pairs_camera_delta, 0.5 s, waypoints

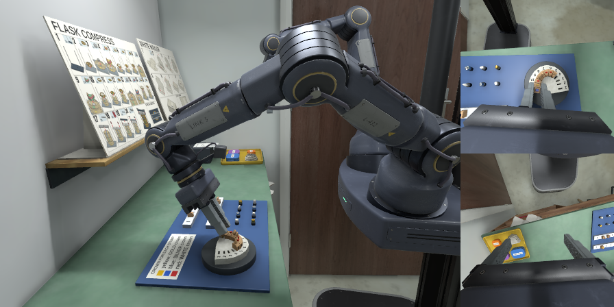R 156 -172 990, 5 96 27, -23 27 -93, 110. L -17 159 569, 52 85 11, -25 27 -93, 14. Camera 368, -5 -96 -27

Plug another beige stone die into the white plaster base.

R: position x=+0 y=+0 z=+0 | L: position x=+1 y=+13 z=+4 rotation rx=+0.1 ry=+0.6 rz=-0.4 grip=-14
